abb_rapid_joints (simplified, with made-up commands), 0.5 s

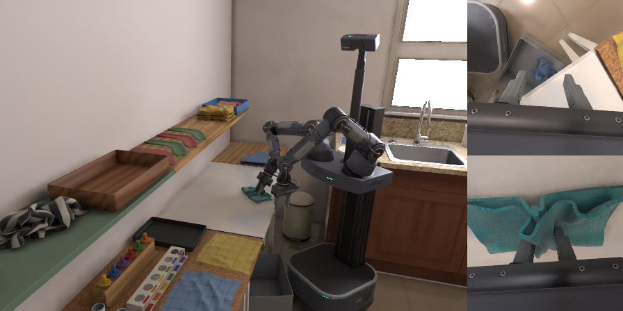R joints -106 -82 -133 123 -156 59 85, 414 -290 762, 51 -8 -86, 16 99 0, 28. L joints -10 60 0 83 -29 44 -57, 535 96 872, 0 1 -100, 100 1 0, 55. Torso joints 593. Base. Camera 1532 1278 1670, -49 -81 -33, -86 51 1
T_ROB_R: MoveAbsJ [-106.5,-81.8,-133.4,122.6,-156.3,58.9,85.3], v10, fine, tool0;
T_ROB_R: g_MoveTo 28.1;
T_ROB_L: MoveAbsJ [-10.0,60.1,0.0,83.1,-29.4,44.2,-57.0], v10, fine, tool0;
T_ROB_L: g_MoveTo 55.3;
Set_torso [592.7];
Set_base [0.0,0.0,0.0];

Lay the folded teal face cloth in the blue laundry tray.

T_ROB_R: MoveAbsJ [-106.6,-82.0,-133.4,122.6,-156.2,59.5,85.6], v10, fine, tool0;
T_ROB_R: g_MoveTo 23.1;
Set_base [0.0,-0.1,0.0];
